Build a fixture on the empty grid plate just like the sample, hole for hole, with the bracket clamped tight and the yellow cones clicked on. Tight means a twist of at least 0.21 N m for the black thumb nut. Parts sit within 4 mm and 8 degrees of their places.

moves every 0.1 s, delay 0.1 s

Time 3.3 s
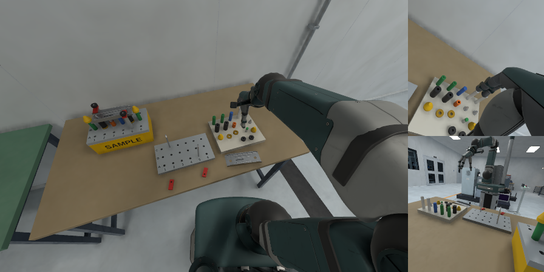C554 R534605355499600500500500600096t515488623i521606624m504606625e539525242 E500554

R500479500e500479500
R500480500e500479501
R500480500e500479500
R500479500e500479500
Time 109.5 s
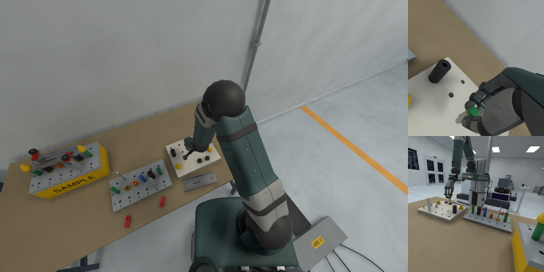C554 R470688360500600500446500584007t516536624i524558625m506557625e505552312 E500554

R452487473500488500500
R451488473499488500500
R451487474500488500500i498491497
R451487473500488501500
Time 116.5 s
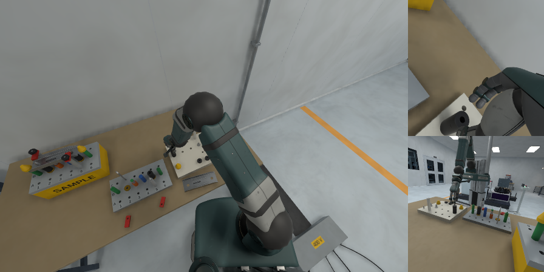C554 R446690366500600500437500577042t515518624i524575626m506576625e495560313 E500554

R501501501500500500500
hold
hold
R500508500
R500516500
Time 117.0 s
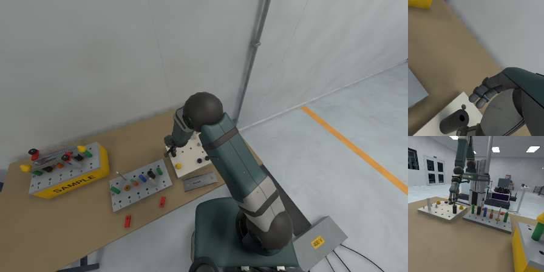C554 R446690367500600500437500578042t515518624i524575626m506576625e494561314 E500554

R499520501
R499518501
R500511500
hold
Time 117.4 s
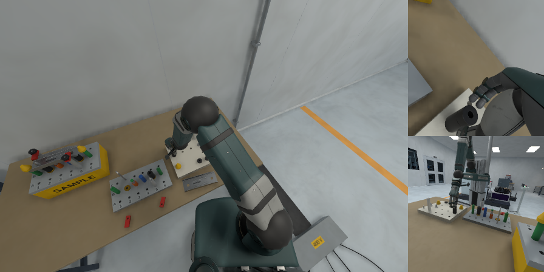C554 R446698367500600500437500577042t515518624i524575626m506576625e492567316 E500554

hold
hold
Rt500506500i500495500m500495500
hold
Ri500494500m500495500
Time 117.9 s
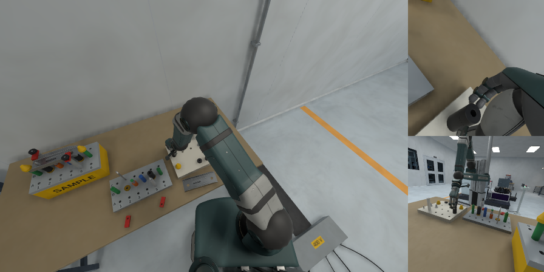C554 R446698367500600500437500577037t515521624i524573626m506573625e492567316 E500554

Rt500504500i500494500m500495500
Rt500504500i500494500m500495500
Ri500494500m500495500
Rt500499500i500499500m500495500
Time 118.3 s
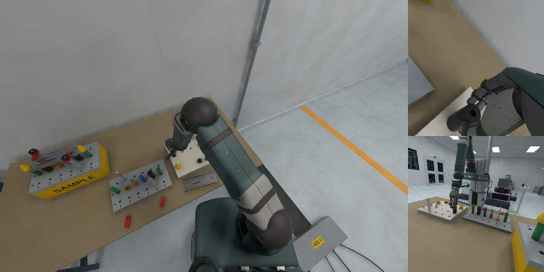C554 R446698367500600500437500577026t516526624i524566626m506567625e492567316 E500554

Rm500495500
Rt500505499i499496499m500499499
Rt501514497i499492498m500497498
Rt501518496i499491498m500495498
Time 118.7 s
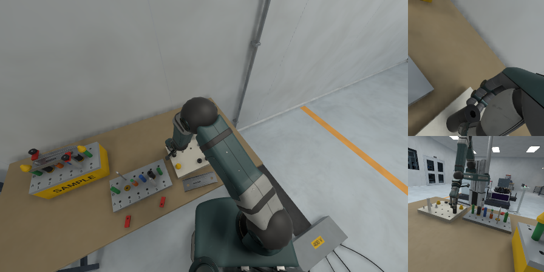C554 R446698367500600500437500577023t515526624i524564626m506564625e492567316 E500554

Rt501516496
R500496500m500494498
R500488500i498491497
R500478500
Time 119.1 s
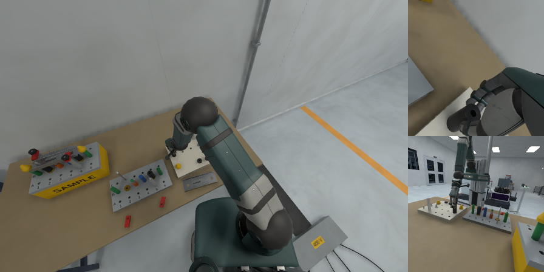C554 R446696367500600500437500577022t515527624i524564626m507564625e493565315 E500554

R499469499
R493467494500498500500
R484472486500495500500t502518495i499489497m499492497
R473478477500493500500t502520494m499491496
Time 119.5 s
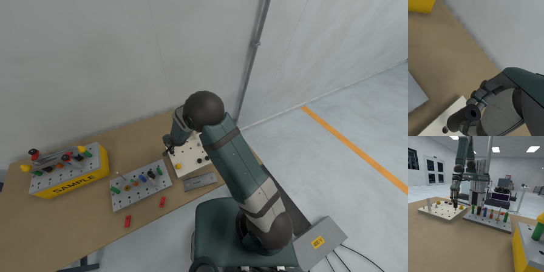C554 R443684364500600500434500575022t515527624i524564626m506564625e495556309 E500554

R464482470500491500500i498488496
R460484466500490500500t502521493
R458485464500489500500
R458486463499489500500
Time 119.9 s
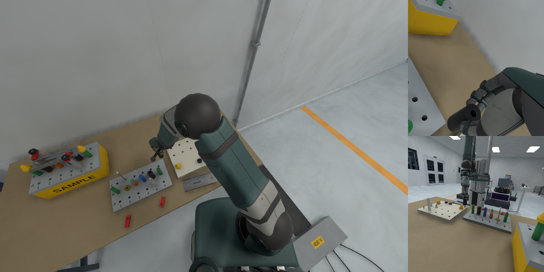C554 R427677351500600501424500565021t515528624i524564625m506564625e491553301 E500554

R457487462499490500500
R457487462500490500500
R457488462500490500500
R457491462500490501500
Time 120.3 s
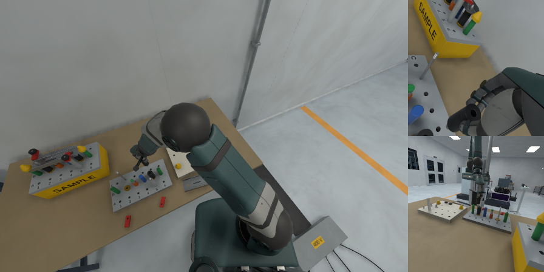C554 R410672335501600500415500553021t515528624i524564625m506564625e485553293 E500554

R457496462500490501500
R458504464500491500500
R462513466500492500500
R468524471500493500500
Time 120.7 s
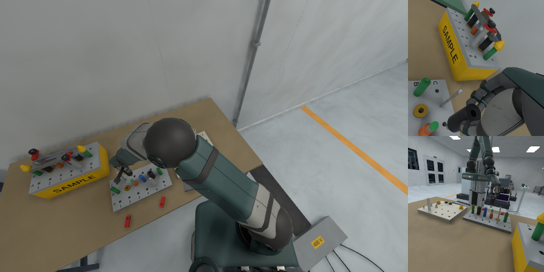C554 R392673321501600500409501541021t515528624i524564625m506564625e477558287 E500554

R476535478500495501500
R484536485500497501500
R492529492
R497518497
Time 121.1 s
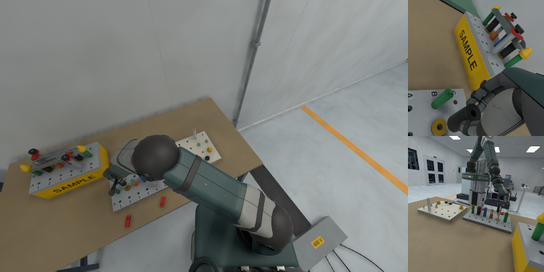C554 R385687314500600500407500536021t515528624i524564625m506564625e469569286 E500554

R500510499
R500504499
hold
hold
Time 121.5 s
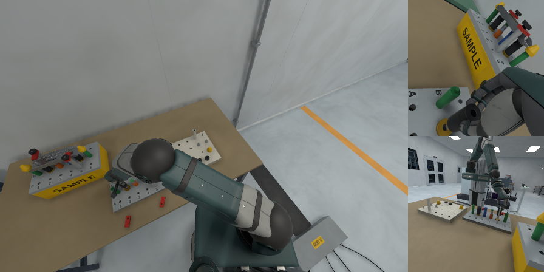C554 R384690314500600500407500536021t515528624i524564625m506564625e468571286 E500554

hold
R501500500
R501502500499502501500
R501503500
R501503500499501501500
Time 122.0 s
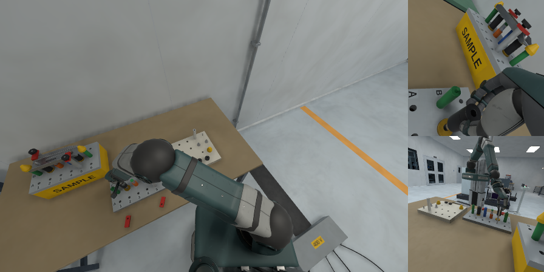C554 R385691314499600499407500537021t515528624i524564625m506564625e467572287 E500554

R501502500
R500502500
R500503500
R500504500
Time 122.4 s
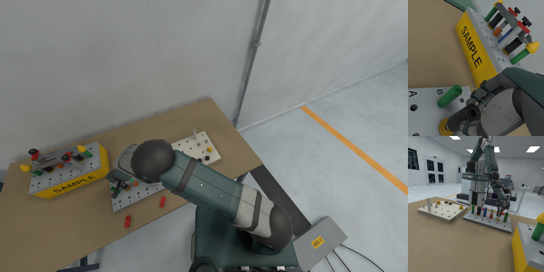C554 R385692314499600499407499538021t515528624i524564625m506564625e467573287 E500554

R500504500
R501505500
R501506500
R500506500500500500500
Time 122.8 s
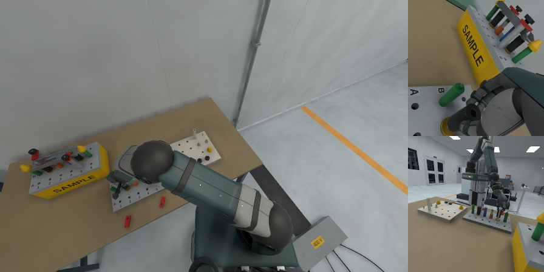C554 R385695314499600499407499538021t515528624i524564625m506564625e466574287 E500554

R500505500
R501505500
R501505500
R500505500
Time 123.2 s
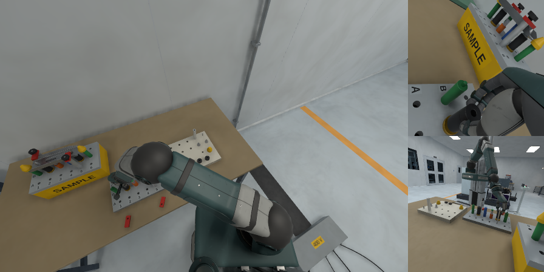C554 R385697314499600499407499538021t515528624i524564625m506564625e466576287 E500554

R500505500
R500503500
hold
hold
R500501500t501511497i499493498m500496498
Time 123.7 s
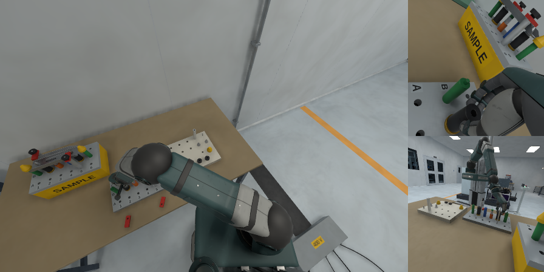C554 R385698314499600499407499538023t515527624i524564626m506564625e465577287 E500554

Rt500501500i500499500m500499500
Rt500498500i500502500m500502500
Rt500497500i500504500m500504500
Rt500493500i500510500m500509500
Rt500493500m500509501
Rt500496500i500505500m501505501
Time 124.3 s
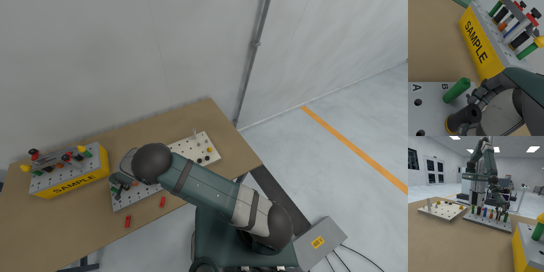C554 R385699314499600499407499538038t515520624i524573626m506572625e465577287 E500554

Rt500499500
R500494500
R500483500
R501471500
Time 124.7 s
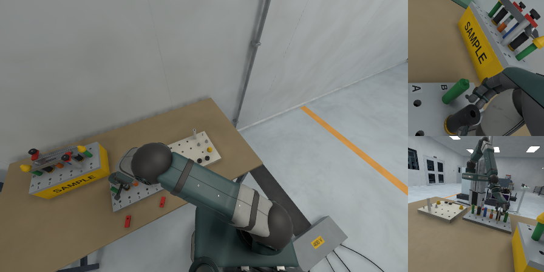C554 R385696314498600499407499538040t515519624i524574626m507574626e466575287 E500554

R502461500
R505459504500501500500
R513467511500503500500
R523478521500505500500
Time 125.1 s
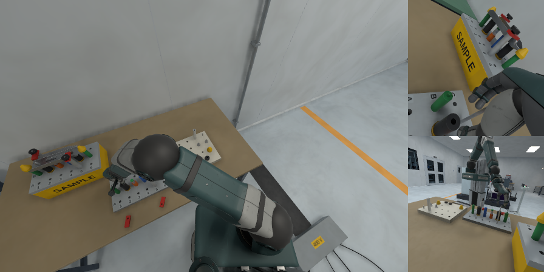C554 R387680316498600499408499539040t515519624i524574626m507574626e472564286 E500554

R533489530500507499500
R540495537500509499500
R542498539500509499500
R543499539500510499500
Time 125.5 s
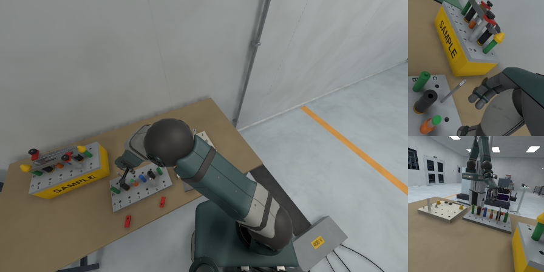C554 R402677330498600499413499550040t515519624i524574626m507574626e480557292 E500554

R543500539500510499500
R543500540500510500500
R543501540500510500500
R544501540500511499500
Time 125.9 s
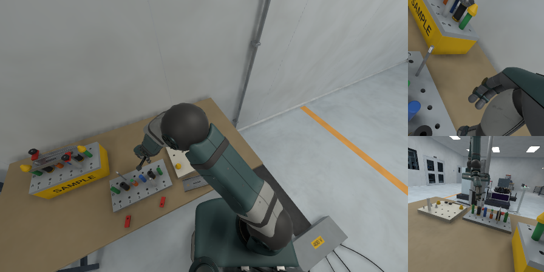C554 R420677346498600499422499563040t515519624i524574626m507574626e488554299 E500554

R544501540500511499500
R543502540501511499500
R544502540501511499500
R544503540500511499500
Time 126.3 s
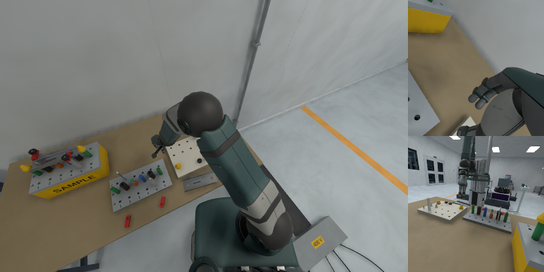C554 R438678362499600500433500574040t515519624i524574626m507574626e495553306 E500554

R544502540500511499500
R544503540501511500500
R545503540501511500500
R545504539500510499500
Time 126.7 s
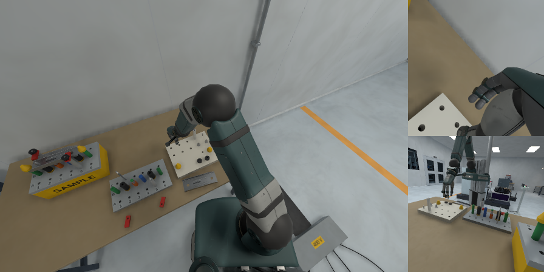C554 R456679378499600500446500584040t515519624i524574626m507574626e503555314 E500554

R544504539500510499500
R543505538500510500500
R541506537501510500500
R535508531501508500500
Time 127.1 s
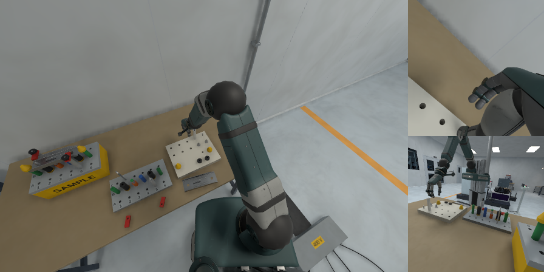C554 R473681394499600500459500591040t515519624i524574626m507574626e511558321 E500554

R524512520500505499500
R513512511
R507509505501501500500
R504505502
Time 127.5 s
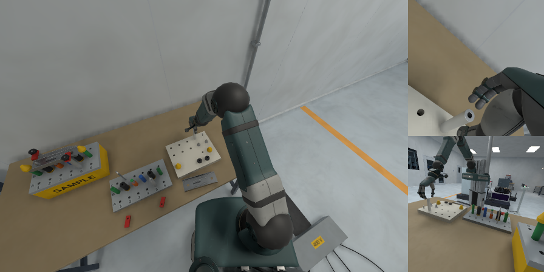C554 R480686400500600500464500593040t515519624i524574626m507574626e513562325 E500554

hold
hold
hold
R498508500t500503500i499498500m500498500
R498516501t501509499i499495499m500495499
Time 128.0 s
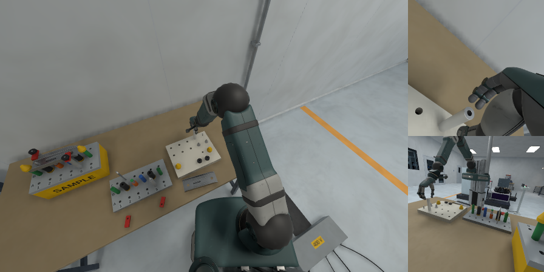C554 R480686400500600500464500593040t515519624i524574626m507574626e513564326 E500554

R498521501t500504499i500497499m500497499
R499519501t501510498i500494499m500494498
R500511500t500501500i500499500m500499500
Rt500506499i500497500m500497499
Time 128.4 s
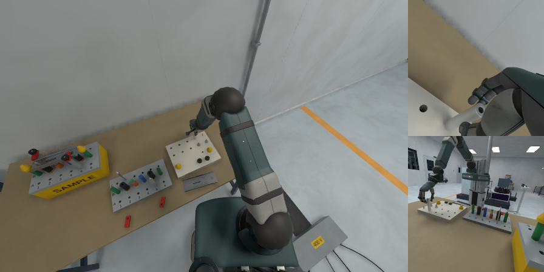C554 R479694401500600500464500593025t516528623i524568625m507568624e512569329 E500554

Rt499495501i500502501m500503501
hold
R500501500t500500501i500496500m500497501
Ri500495500
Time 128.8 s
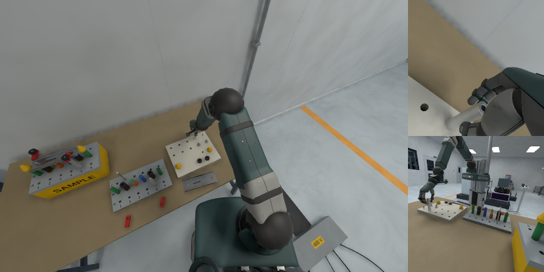C554 R479695401500600500464500593028t515525624i524568625m507569625e512569329 E500554

Ri500495500m500495500
Rt500503500i500495500m500495500
Rt500503500i500495500m500495500
Rt500503500i500495500m500495500
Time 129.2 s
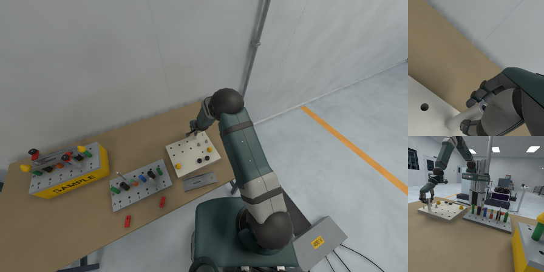C554 R479695401500600500464500593017t515530624i524561625m507562625e511569329 E500554

Rt500503500i500495500m500495500
Rt500499500i500499500m500499500
Rt500505499i499498499m500498499
Rt501511497i499496498m499497498
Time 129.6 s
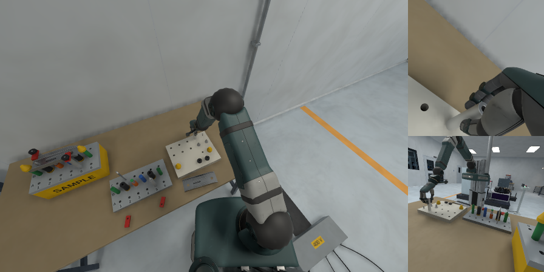C554 R479695401500600500464500593015t515529624i524559626m507559626e512569329 E500554

R500498500t501514496i499494498m499495497
R500492500
R500483500i499493498m500494498
R499474498
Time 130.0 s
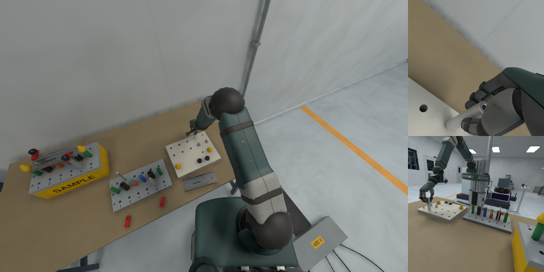C554 R479692400500600500464500593012t515532624i524559625m506559625e512567328 E500554

R496469497500499500500
R487473490500497500500
R476480483499494500500
R466484476499492499500
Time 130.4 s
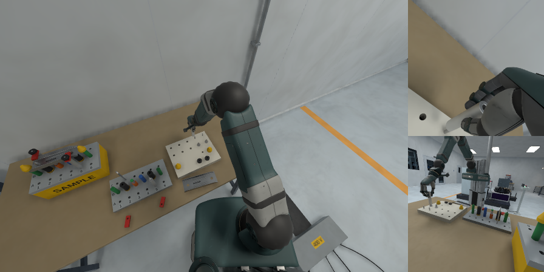C554 R474681397500600500460500592012t515532624i524559625m506559625e511559322 E500554

R459486471500491500500
R456487468500490500500
R456488467500490500500
R455489467500490500500
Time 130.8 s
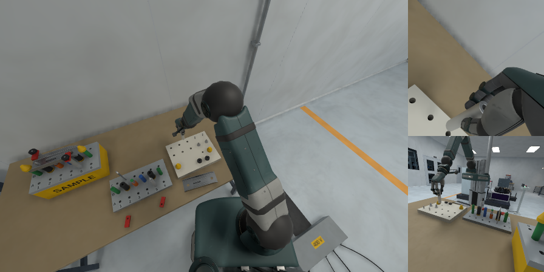C554 R457675384500600500447500585012t515532624i524559625m506559625e505554314 E500554

R454489467500490500500
R455490467499490500500
R455489467500490500500
R454489467500490500500
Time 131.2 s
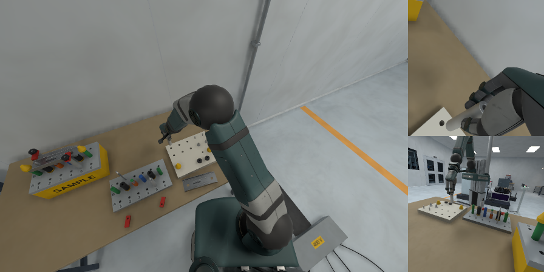C554 R438671370500600500435500576012t515532624i524559625m506559625e498552307 E500554

R454490466500490500500
R455491466500490500500
R455491466500490500500
R455491466500490500500
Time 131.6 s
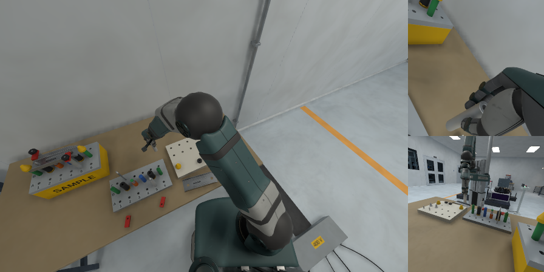C554 R419667357501600500424500565012t515532624i524559625m506559625e491552300 E500554

R455491467500491501500
R455492467500491501500
R455492466500491500500
R455492466500491500500
